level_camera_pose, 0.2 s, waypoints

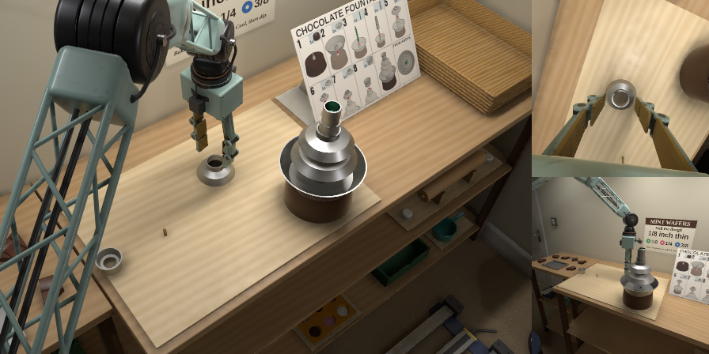R -86 1095 1004, 0 100 0, 79 0 -62, 73. Base. Camera 1187, 3 77 64, 100 -4 0
R479774501500600500579500438073 B500500500

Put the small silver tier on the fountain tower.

R479777501500600500579500438073
